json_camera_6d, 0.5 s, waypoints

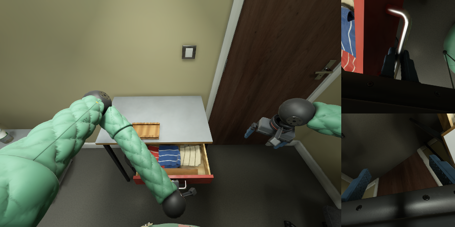R 395 117 611, 0 58 81, -91 -34 25, 110. L 13 384 717, 0 25 97, 1 97 -25, 12. Base. Head 0 46. Camera 1515, 0 -69 -72
{"right": {"position": [0.395, 0.117, 0.611], "rotation": [-0.418, 0.738, -0.530, -0.908, -0.338, 0.246], "gripper": 0.110}, "left": {"position": [0.013, 0.384, 0.717], "rotation": [1.000, -0.009, -0.001, 0.008, 0.969, -0.248], "gripper": 0.012}, "base": [0.000, 0.000, 0.000], "head": [-0.001, 0.800]}

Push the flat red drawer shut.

{"right": {"position": [0.395, 0.117, 0.611], "rotation": [-0.418, 0.738, -0.530, -0.908, -0.338, 0.246], "gripper": 0.110}, "left": {"position": [0.012, 0.281, 0.816], "rotation": [1.000, -0.002, -0.005, 0.000, 0.970, -0.244], "gripper": 0.009}, "base": [0.000, 0.000, 0.000], "head": [0.000, 0.800]}
